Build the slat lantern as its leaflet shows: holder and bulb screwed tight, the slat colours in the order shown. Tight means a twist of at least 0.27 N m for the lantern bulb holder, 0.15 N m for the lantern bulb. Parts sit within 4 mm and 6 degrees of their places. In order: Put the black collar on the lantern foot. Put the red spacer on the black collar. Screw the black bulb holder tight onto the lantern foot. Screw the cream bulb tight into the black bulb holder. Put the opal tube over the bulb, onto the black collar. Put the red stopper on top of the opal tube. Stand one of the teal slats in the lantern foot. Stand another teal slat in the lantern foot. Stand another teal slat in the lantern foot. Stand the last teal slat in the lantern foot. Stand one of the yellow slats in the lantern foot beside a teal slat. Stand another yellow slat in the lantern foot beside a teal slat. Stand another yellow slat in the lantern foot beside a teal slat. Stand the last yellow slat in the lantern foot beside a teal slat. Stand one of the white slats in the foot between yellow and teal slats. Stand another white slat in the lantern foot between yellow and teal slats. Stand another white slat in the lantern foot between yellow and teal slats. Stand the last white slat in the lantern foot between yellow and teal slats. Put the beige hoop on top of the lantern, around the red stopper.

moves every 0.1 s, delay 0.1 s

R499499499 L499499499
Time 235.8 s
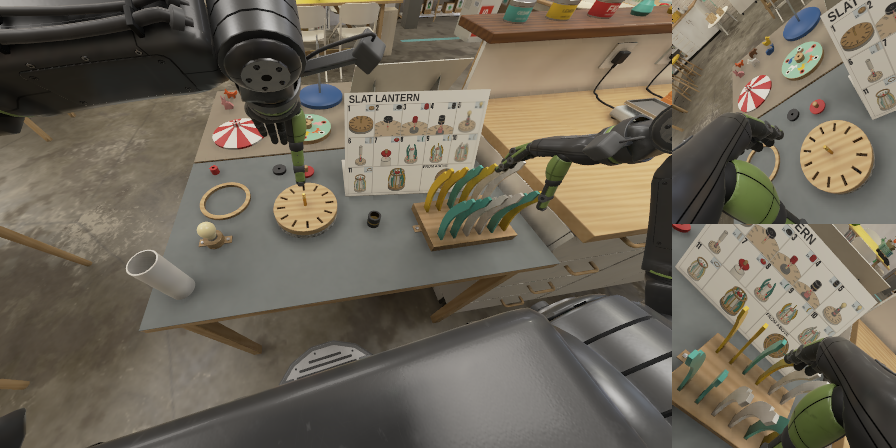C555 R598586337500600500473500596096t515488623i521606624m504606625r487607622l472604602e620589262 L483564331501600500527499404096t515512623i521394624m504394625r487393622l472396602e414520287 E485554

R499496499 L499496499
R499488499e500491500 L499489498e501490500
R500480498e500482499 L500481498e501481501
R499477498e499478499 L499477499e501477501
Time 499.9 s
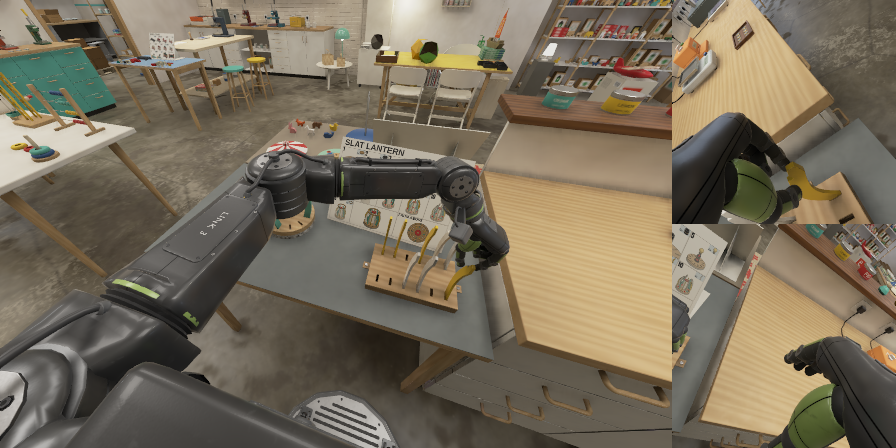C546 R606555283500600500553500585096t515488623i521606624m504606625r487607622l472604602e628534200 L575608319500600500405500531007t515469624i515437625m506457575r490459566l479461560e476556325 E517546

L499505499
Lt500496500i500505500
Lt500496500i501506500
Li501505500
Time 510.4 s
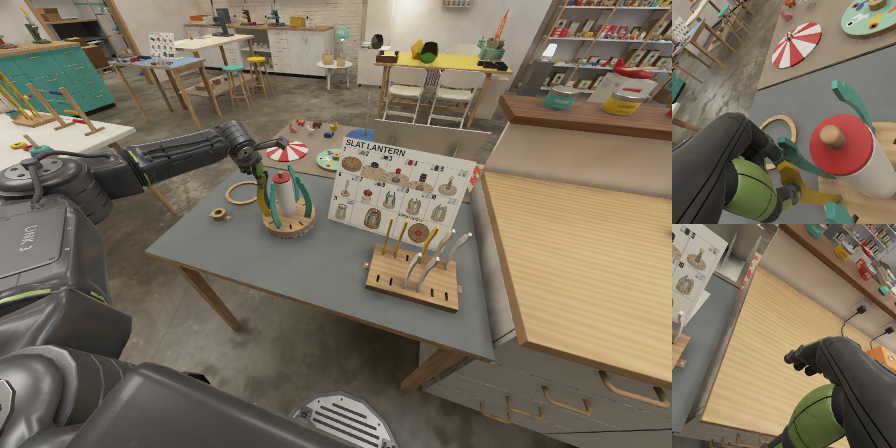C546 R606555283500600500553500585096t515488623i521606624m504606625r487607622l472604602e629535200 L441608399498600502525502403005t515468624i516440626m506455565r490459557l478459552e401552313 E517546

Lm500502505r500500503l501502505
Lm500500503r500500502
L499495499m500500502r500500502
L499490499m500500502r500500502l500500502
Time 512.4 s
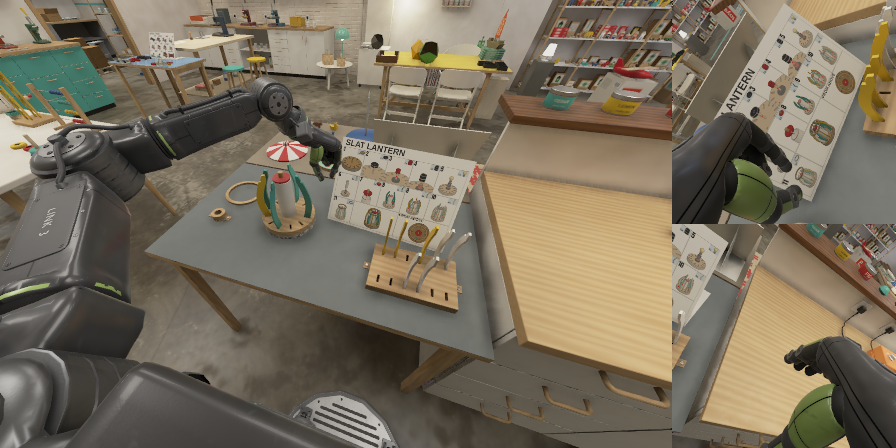C546 R606555283500600500553500585096t515488623i521606624m504606625r487607622l472604602e629535200 L498585374500600501411500455007t515469624i516438626m507457574r490460566l478461560e414546321 E517546

L551511477500529500500
L551513477499528500500e545509513
L548515478499527500500e547509510
L544515479500526500500e547511507
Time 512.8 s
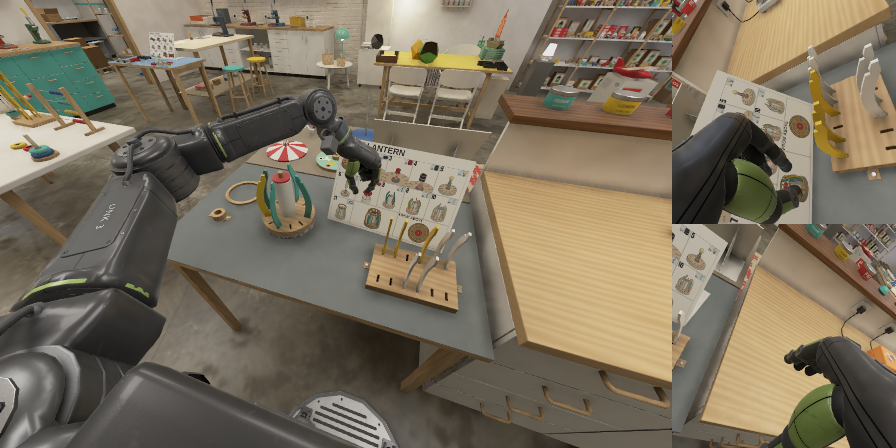C546 R606555283500600500553500585096t515488623i521606624m504606625r487607622l472604602e629535200 L521591364500600500400500497007t515469624i516438626m507457574r490460566l478461560e432551328 E517546

L535513483501521500500e541510504
L524506489501514500500
L511505493500507500500
hold
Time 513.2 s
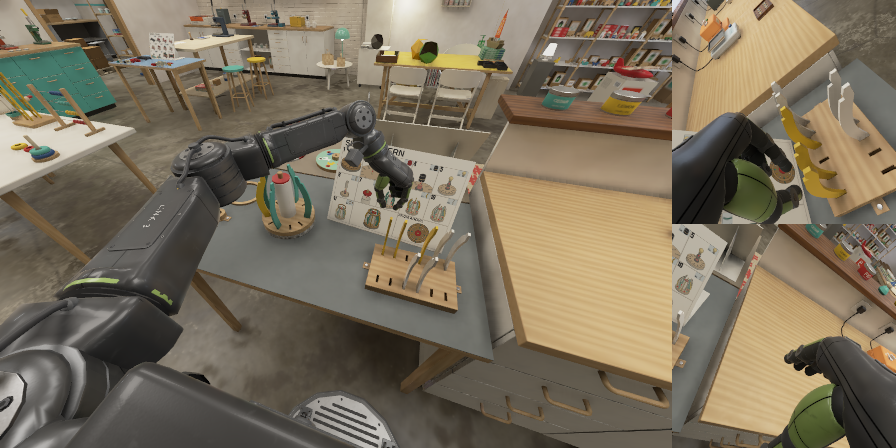C546 R606555283500600500553500585096t515488623i521606624m504606625r487607622l472604602e628535200 L537597356499600500404499530007t515469624i516438626m507457574r490460566l478461560e450555330 E517546

hold
L498499500500500500500
hold
L500499499
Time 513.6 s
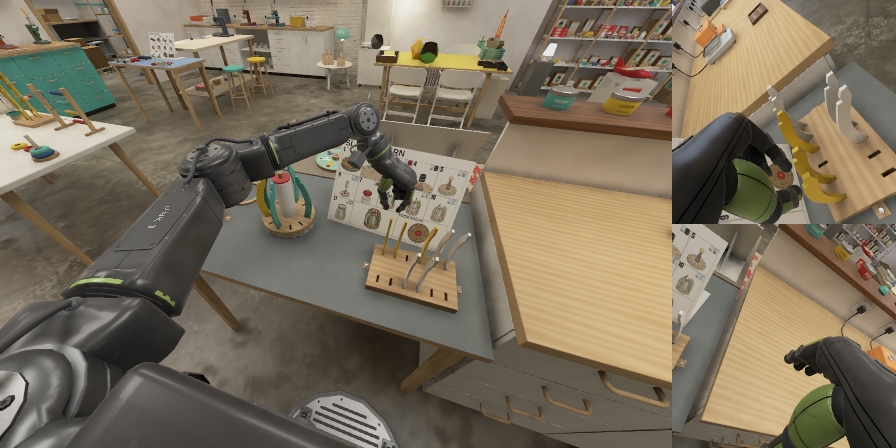C546 R606555283500600500553500585096t515488623i521606624m504606625r487607622l472604602e629535200 L537597356500600500405500530007t515469624i516438626m507457574r490460566l478461560e450555330 E517546

L500501499
L500505500
L500512501
L500518501
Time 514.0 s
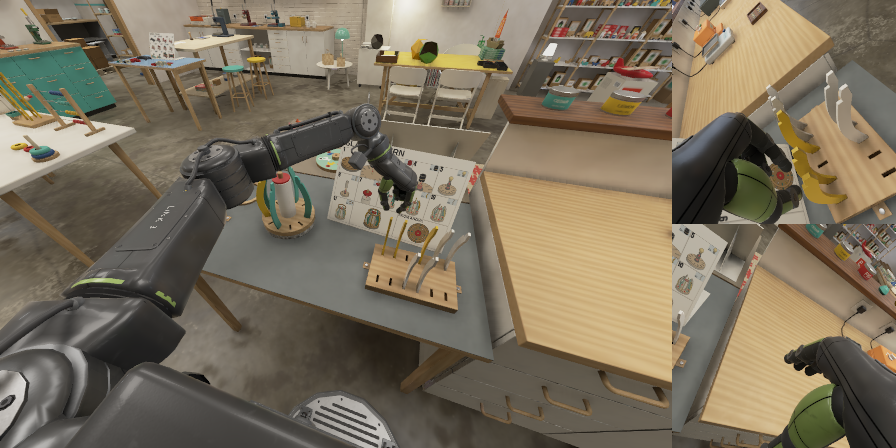C546 R606555283500600500553500585096t515488623i521606624m504606625r487607622l472604602e628535200 L538599356500600500405500530007t515469624i516438626m507457574r490460566l478461560e451556330 E517546

L499521500
L499522500501500499500
L498518500
L498513499i500502500
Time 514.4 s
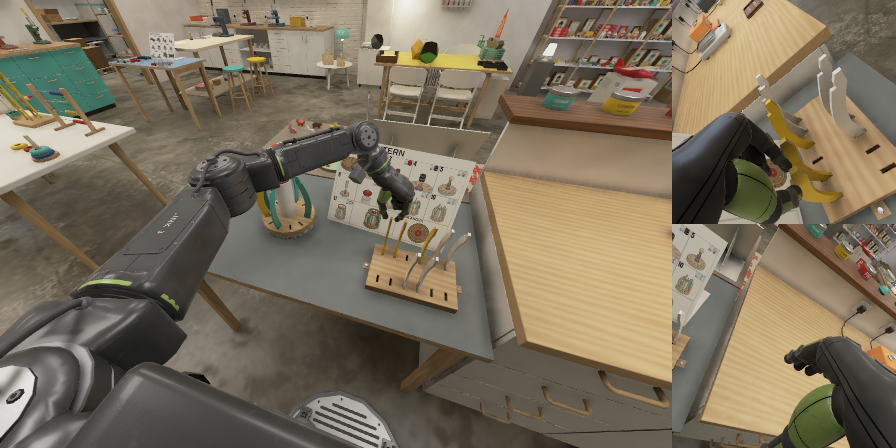C546 R606555283500600500553500585096t515488623i521606624m504606625r487607622l472604602e628535200 L538607357500600500405500530007t515469624i516438626m507457574r490460566l478461560e451560329 E517546

L499506499t500496500i501506500
L499502499
Lt500496500i501506500
Lt500496500i501506499
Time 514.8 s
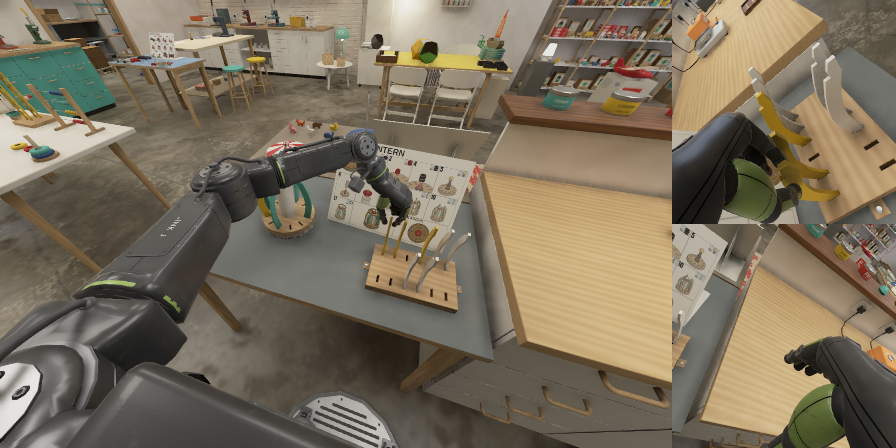C546 R606555283500600500553500585096t515488623i521606624m504606625r487607622l472604602e629535200 L538611357500600500405500530002t515467624i516442626m507457574r490460566l478461560e451563329 E517546

Li500506499
Lt500498500i500503500
Lt500496499i500504499l501500499
Lt501491497i502509496m500500497r500500497l501500497
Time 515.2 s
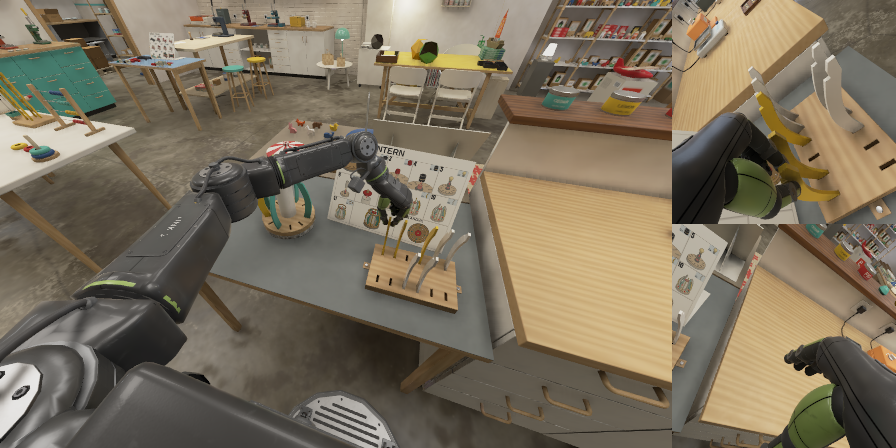C546 R606555283500600500553500585096t515488623i521606624m504606625r487607622l472604602e629535200 L538611357500600500405500530000t515465625i516446626m507457574r490460566l478461560e451563329 E517546

Lt501488496i502512495
Lm500500497r500500497
L498499499t501488496i502512495m500500497r500500497l501500497
L497499499m500500497
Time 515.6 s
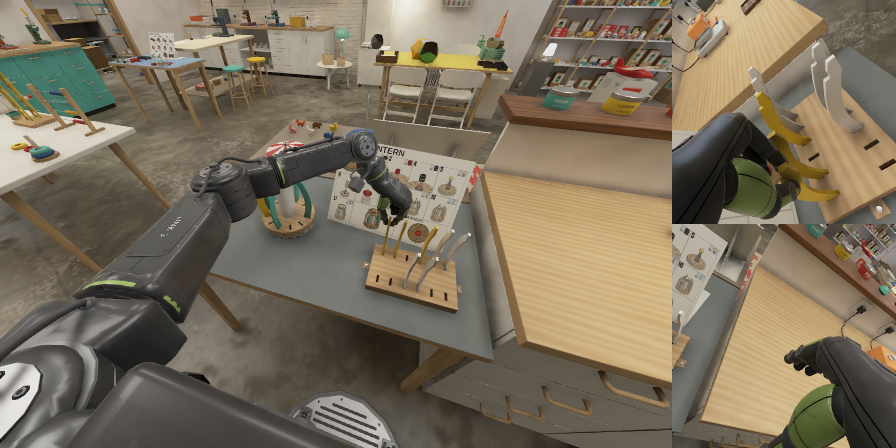C546 R606555283500600500553500585096t515488623i521606624m504606625r487607622l472604602e628535200 L538611357500600500405500530000t515463624i516447625m507457571r490460563l479461557e451563329 E517546

Lm500500497r500500497
Li502512496m500500497r500500497l500500498
hold
Lm500500497r500499497l500499498
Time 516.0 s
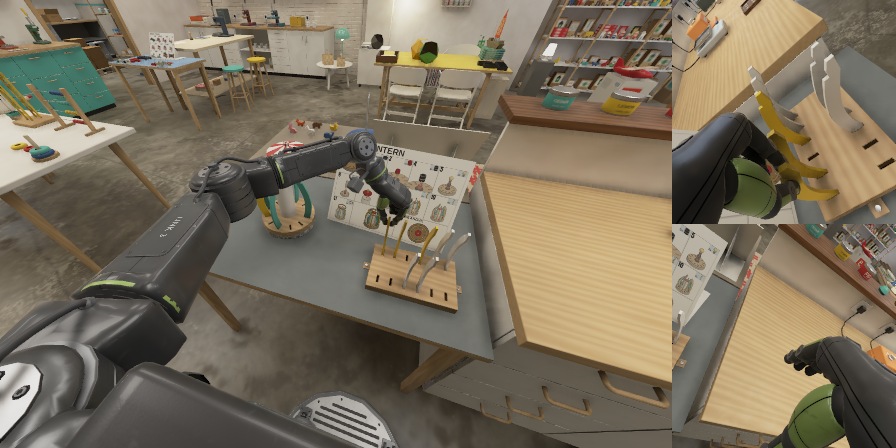C546 R606555283500600500553500585096t515488623i521606624m504606625r487607622l472604602e629535200 L538611357500600500405500530000t515463624i517447625m507456568r490460560l479461554e451563329 E517546

L499497499
L499492499m500500497l500499499
L498485500e501491501
L497476500m500499498r499499499l500499499e501484502
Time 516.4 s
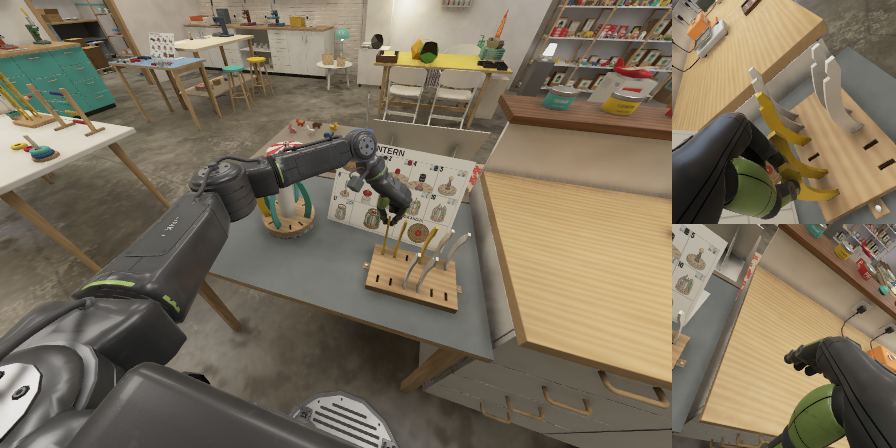C546 R606555283500600500553500585096t515488623i521606624m504606625r487607622l472604602e628535200 L538610357500600500405500530000t515463624i517447626m507456565r490460557l479460552e451562329 E517546

L495468501500499500500
L489462505500497500500
L482457510500496500500r500498499l500499499
L476455514500494500500
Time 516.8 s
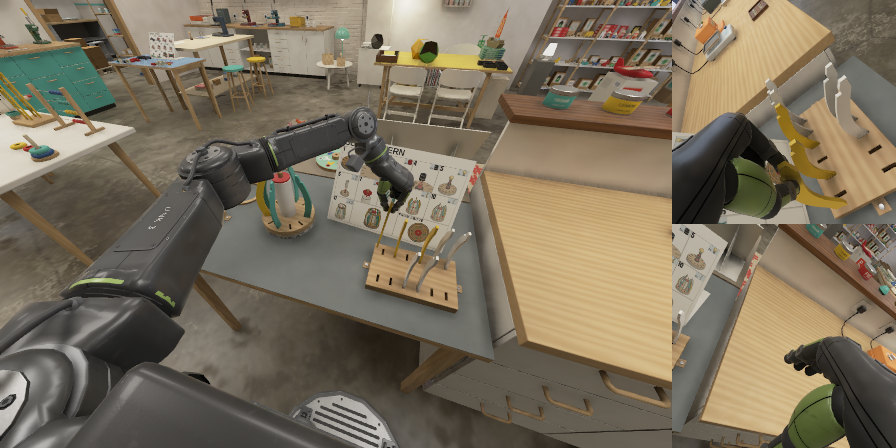C546 R606555283500600500553500585096t515488623i521606624m504606625r487607622l472604602e628534200 L535595359500600500404500528000t515463624i517447626m507455563r490459556l478459551e447552330 E517546

L473453516499493500500
L471452517499493500500e488475496
L471452516500494500500
L471453516500493500500
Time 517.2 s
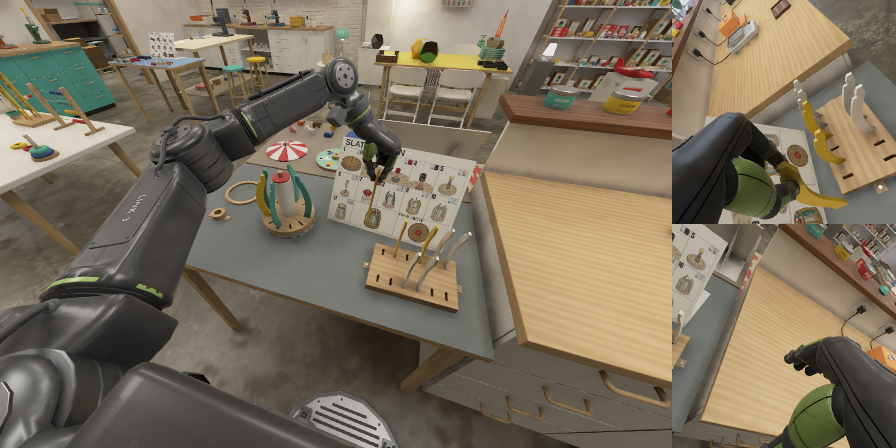C546 R606555283500600500553500585096t515488623i521606624m504606625r487607622l472604602e629534200 L525578365500600500402500519000t515463624i517447626m507455563r490457556l478458551e443545329 E517546

L471453516500493500500
L471453517500493500500
L473457515500494500500
L479467511500496501500
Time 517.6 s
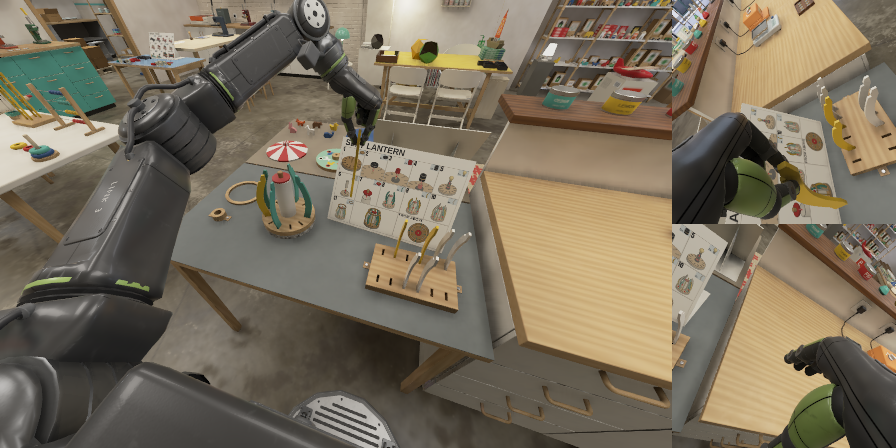C546 R606555283500600500553500585096t515488623i521606624m504606625r487607622l472604602e629535200 L513557373500600500400500509000t515463624i517447626m507455563r490457556l478458551e442535327 E517546

L487477507
L493489503501499500500
L497496500
hold
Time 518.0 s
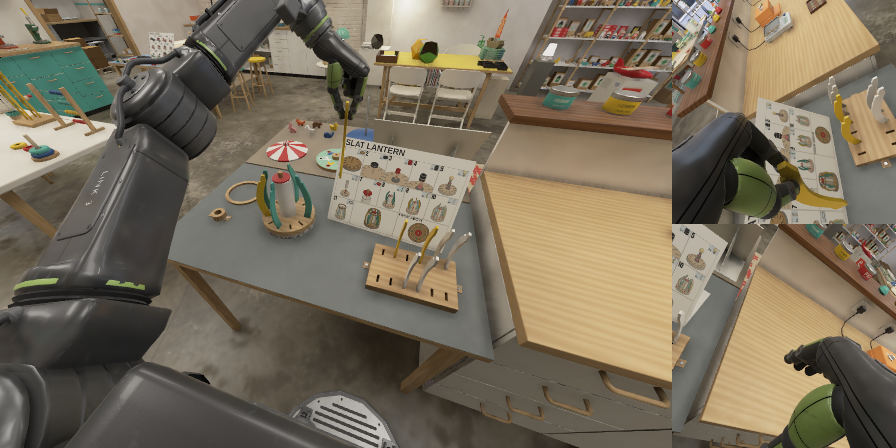C546 R606555283500600500553500585096t515488623i521606624m504606625r487607622l472604602e629535200 L507547377500600500400500505000t515463624i517447626m507455563r490457556l478458551e445529326 E517546

hold
B501501500
B506508500
B514519500
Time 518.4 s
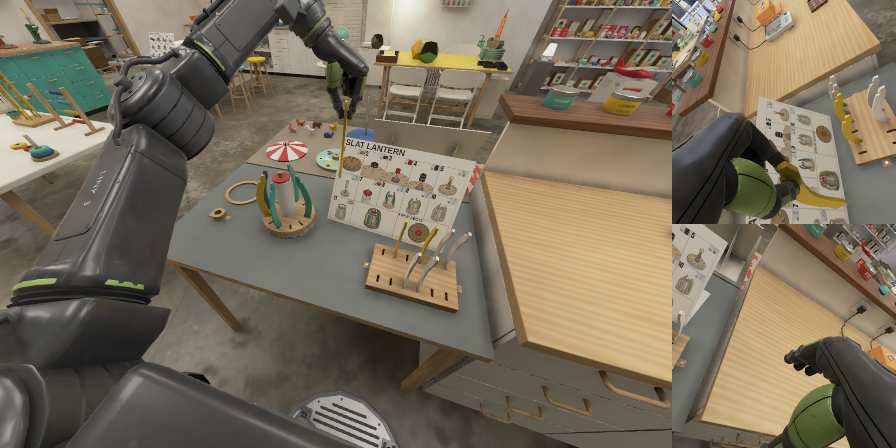C546 R606555283500600500553500585096t515488623i521606624m504606625r487607622l472604602e629535200 L507547377500600500400500505000t515463624i517447626m507455563r490457556l478458551e444529326 E517546

B523531500
B529540500
B533545500
L499501502499500500500 B534546500
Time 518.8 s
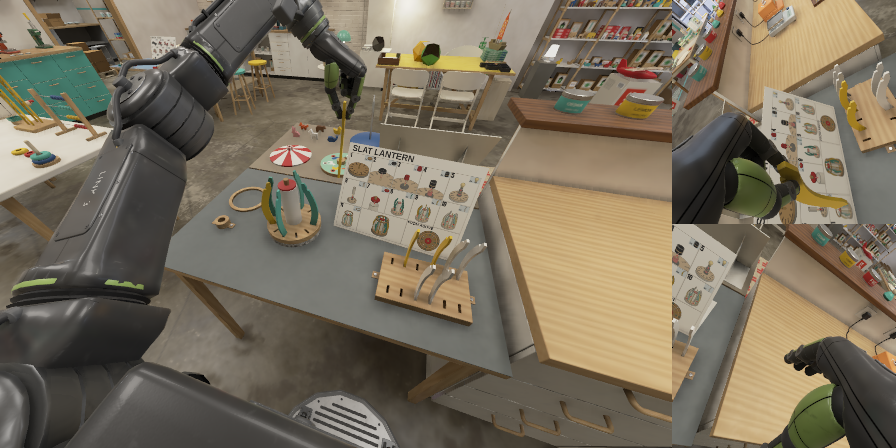C546 R605555284500600500553500585096t515488623i521606624m504606625r487607622l472604602e626533204 L506547378500600501400500505000t515463624i517447626m507455563r490457556l478458551e441530329 E517546

B532543500
B527535500
L502496494 B519525500
B510513500
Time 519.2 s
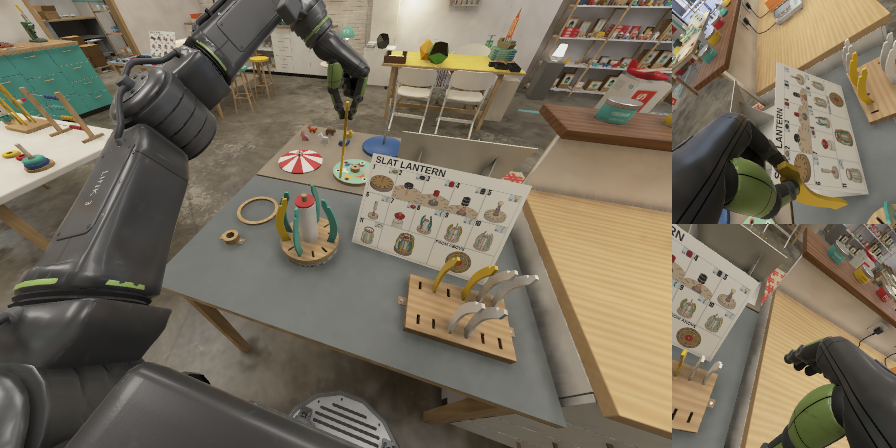C547 R606555282501600500553500585096t515488623i521606624m504606625r487607622l472604602e630535198 L508548377500600499400500505000t515463624i517447626m507455563r490457556l478458551e446529324 E517546

hold
hold
hold
hold
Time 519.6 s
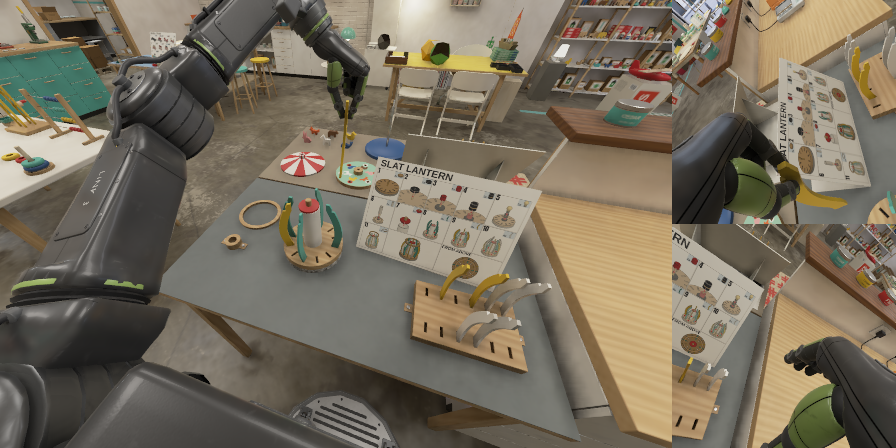C546 R606555282500600500553500585096t515488623i521606624m504606625r487607622l472604602e629536199 L508547376500600500400500505000t515463624i517447626m507455563r490457556l478458551e444529325 E517546

hold
hold
hold
hold
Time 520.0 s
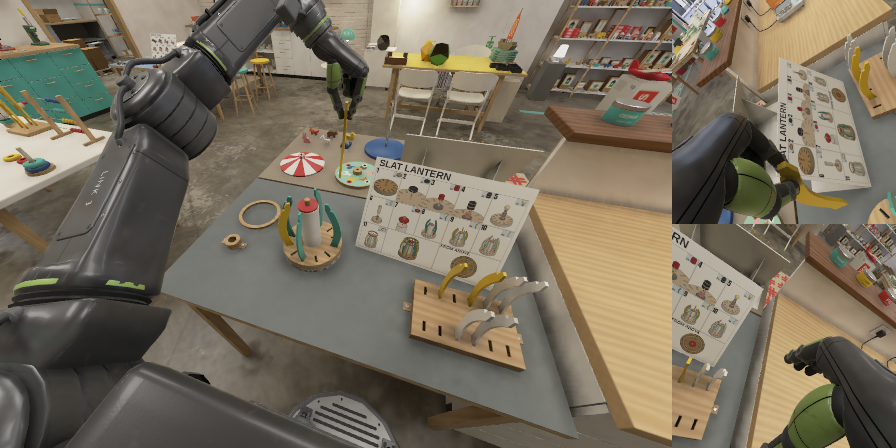C546 R606555283500600500553500585096t515488623i521606624m504606625r487607622l472604602e629534200 L507548377500600500400500505000t515463624i517447626m507455563r490457556l478458551e445529325 E517546

L498498498
L489499502500497500500
L477500507500493500500
L461502513500488499500
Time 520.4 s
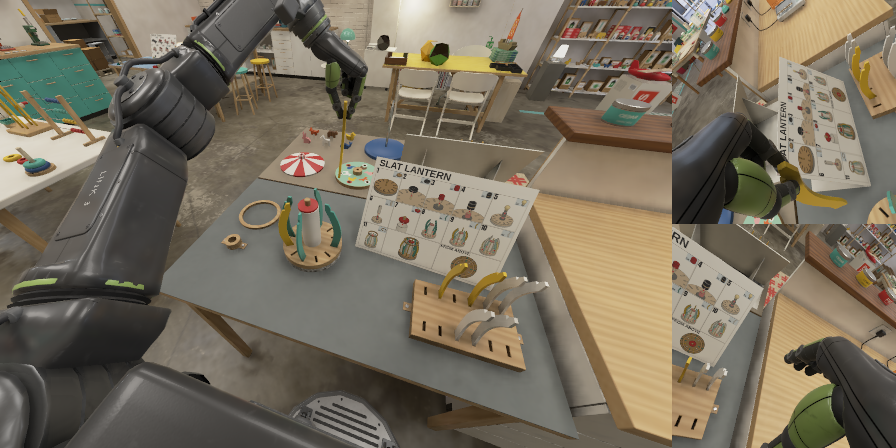C546 R606555283500600500553500585096t515488623i521606624m504606625r487607622l472604602e628535200 L506547378499600500400499503000t515463624i517447626m507455563r490457556l478458551e443530326 E517546

L450506517500485499500
L448514518500485500500
L453523517500487500500e468512495
L463535516500490500500
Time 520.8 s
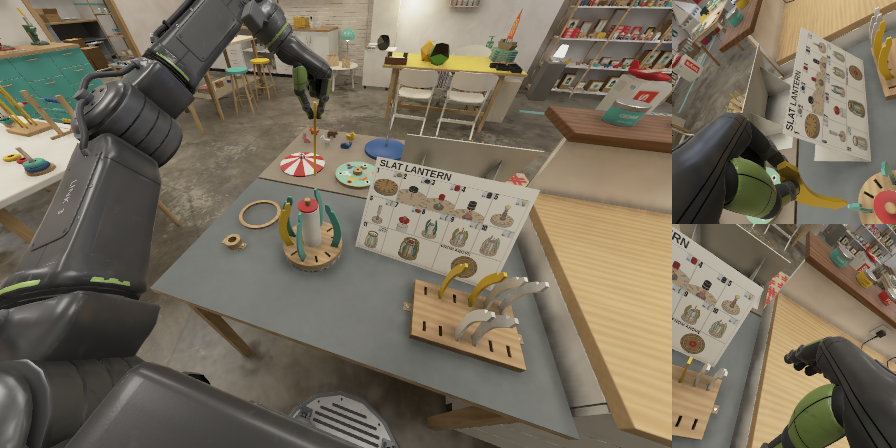C546 R606555283500600500553500585096t515488623i521606624m504606625r487607622l472604602e629535200 L487551385500600500401500483000t515463624i517447626m507455563r490457556l478458551e430533325 E517546

L474544515500494500500
L485552514
L493555513501501500500
L499556511501503500500
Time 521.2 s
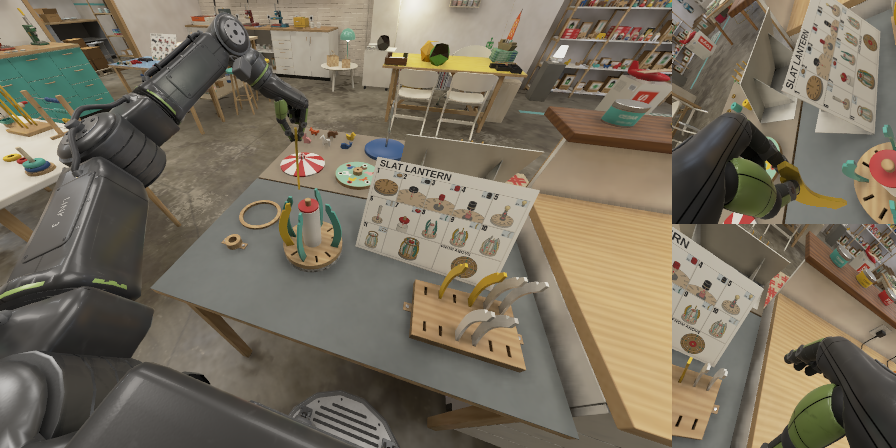C546 R606555283500600500553500585096t515488623i521606624m504606625r487607622l472604602e629535200 L475570392500600499404500473000t515463624i517447626m507455563r490457556l478458551e421543324 E517546

L502552509501503500500e506522504
L502541506501503500500e507515504
L501527504
L501512501500501500500
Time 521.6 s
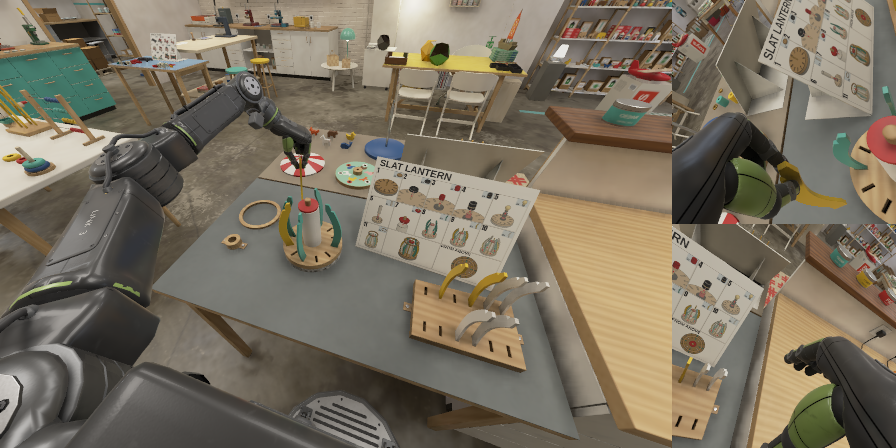C546 R606555283500600500553500585096t515488623i521606624m504606625r487607622l472604602e629535200 L476592396500600500403500477000t515463624i517447626m507455563r490457556l478458551e423552325 E517546

hold
hold
hold
L499499499
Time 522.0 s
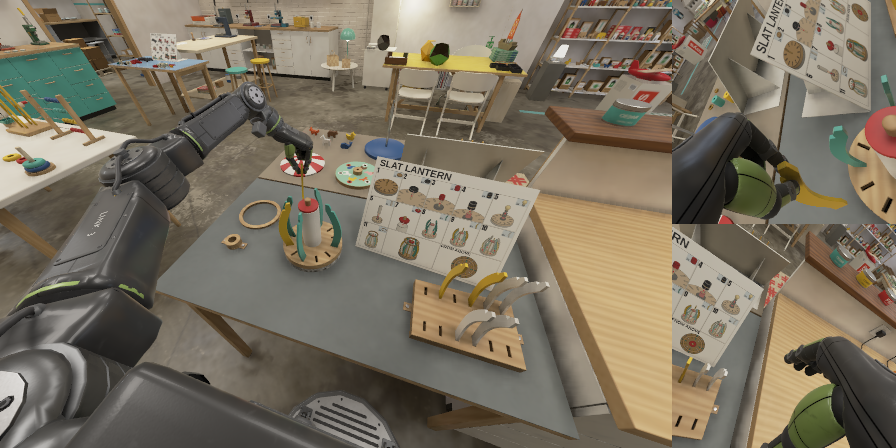C546 R606555283500600500553500585096t515488623i521606624m504606625r487607622l472604602e629535200 L476595397500600500402500478000t515463624i517447626m507455563r490457556l478458551e424554326 E517546

Lt503488496
L500501495501499498500
L501502489501497497500
L502504482501496495500
L504506477501496494500
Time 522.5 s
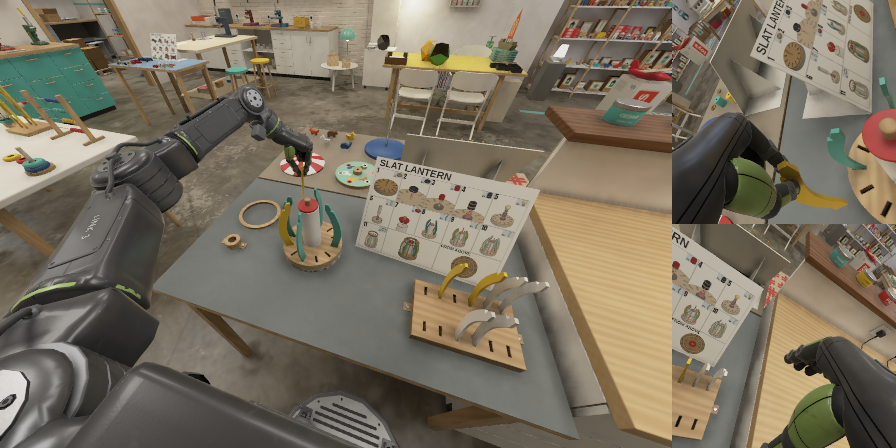C546 R606555283500600500553500585096t515488623i521606624m504606625r487607622l472604602e629535200 L476596395502600501403502476000t515463624i517447626m507455563r490457556l478458551e420555324 E517546

L507507476501497496500
L510507480501499498500
L509506486
L505504492
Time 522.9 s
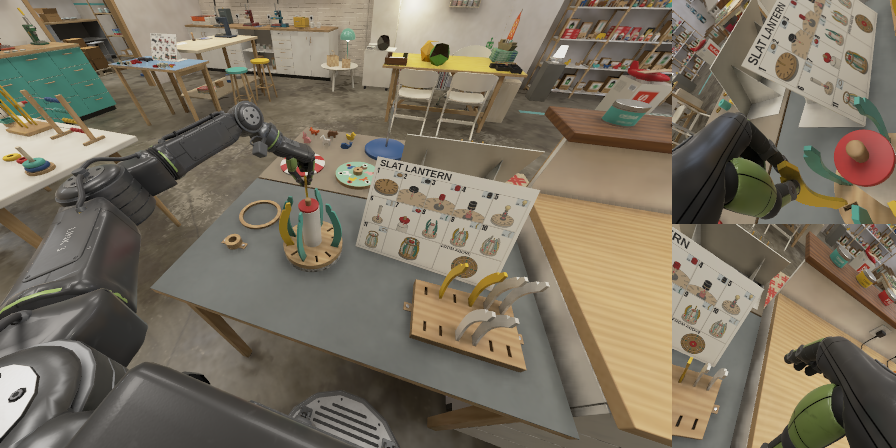C546 R606555283500600500553500585096t515488623i521606624m504606625r487607622l472604602e629535200 L480599386508600503404508472000t515463624i517447626m507455563r490457556l478458551e410559319 E517546

L502502497
R499499499
hold
hold
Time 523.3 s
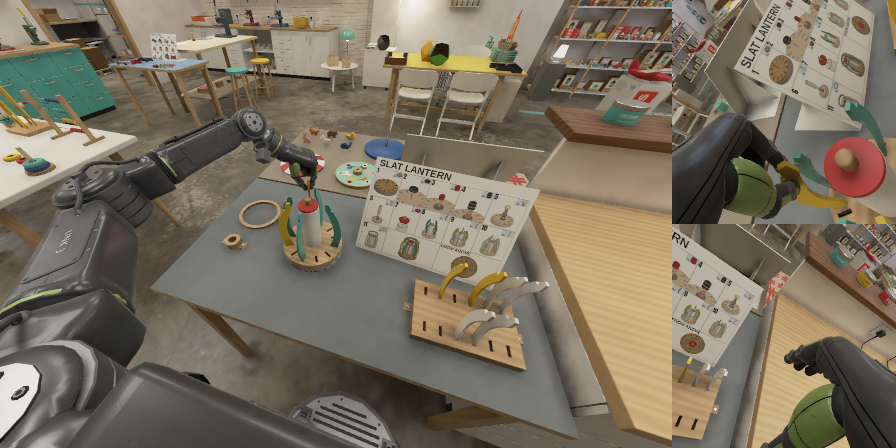C546 R606555283500600500553500585096t515488623i521606624m504606625r487607622l472604602e629535200 L481601384508600503404508472000t515463624i517447626m507455563r490457556l478458551e409559318 E517546

hold
L498499499
L496500499
L495501499
L496501499
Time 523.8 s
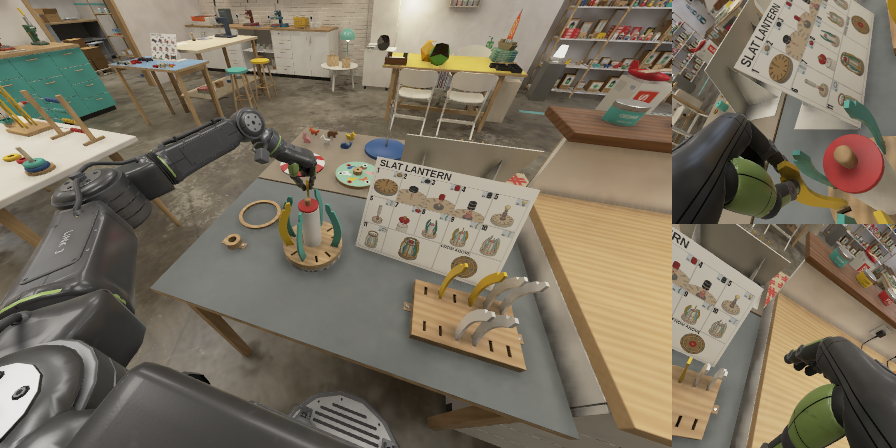C546 R606555283500600500553500585096t515488623i521606624m504606625r487607622l472604602e629534200 L480601384508600503404508472000t515463624i517447626m507455563r490457556l478458551e408559318 E517546

L496500499
L496500499
L497501499
L499501499
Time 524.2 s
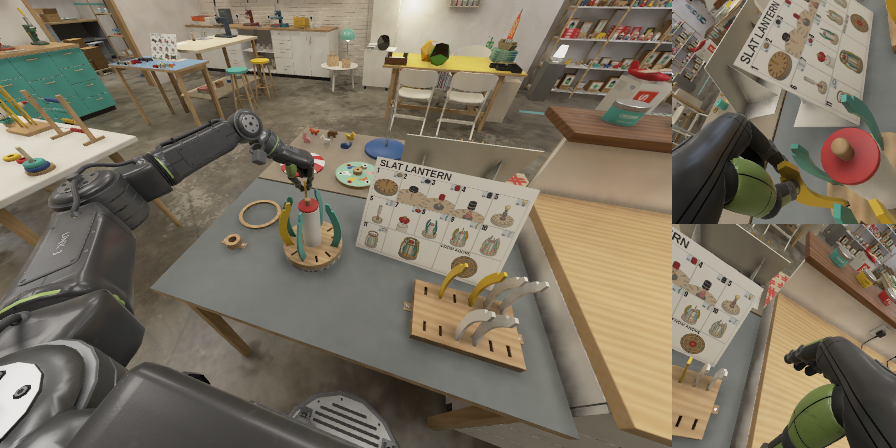C546 R606555283500600500553500585096t515488623i521606624m504606625r487607622l472604602e629534200 L479602384508600503404508472000t515463624i517447626m507455563r490457556l478458551e408560318 E517546

L500501500
L500502499
L500502499
L499502499
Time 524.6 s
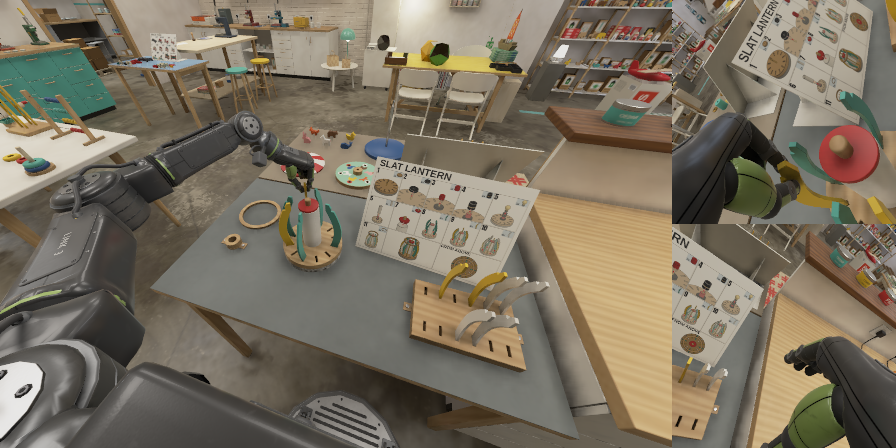C546 R606555283500600500553500585096t515488623i521606624m504606625r487607622l472604602e629534200 L479603384508600503404508472000t515463624i517447626m507455563r490457556l478458551e408560318 E517546

L499502499
L500503499
L500504499
L500504499
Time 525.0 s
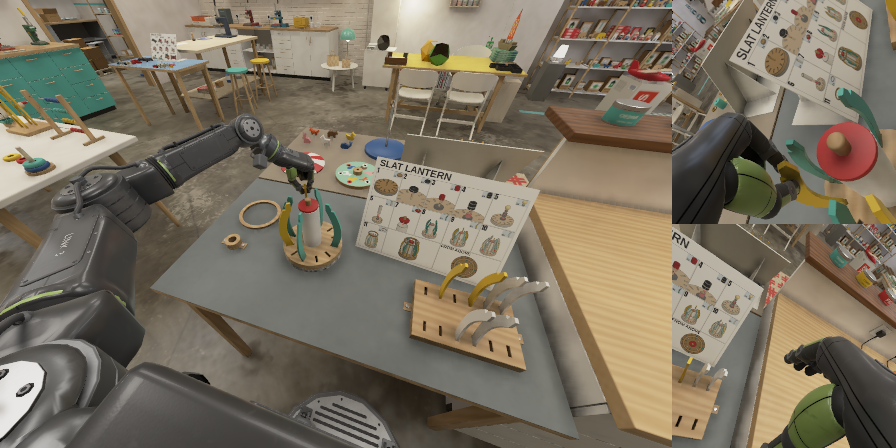C546 R606555283500600500553500585096t515488623i521606624m504606625r487607622l472604602e629534200 L479604384508600503404508472000t515463624i517447626m507455563r490457556l478458551e408561318 E517546

L499504499
L499504499
L499504499
L500503499
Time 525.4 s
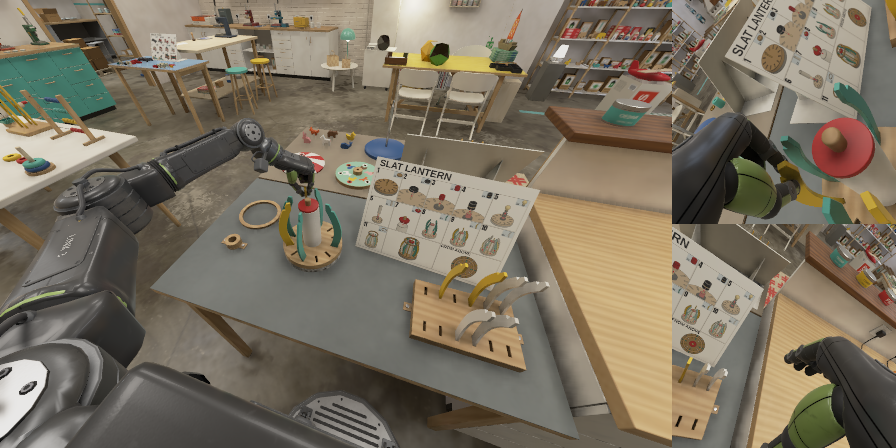C546 R606555283500600500553500585096t515488623i521606624m504606625r487607622l472604602e629534200 L479607384508600503404508472000t515463624i517447626m507455563r490457556l478458551e408562318 E517546

L500503499
L500504498
L499499499
hold
